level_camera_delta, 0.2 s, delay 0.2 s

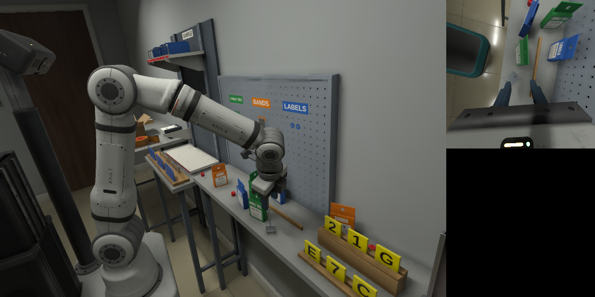R 88 427 641, 0 94 34, 70 -25 67, 40. Base. Camera 543, -5 35 94, 99 13 0

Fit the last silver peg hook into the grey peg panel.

R496510505481573521500 B500500500
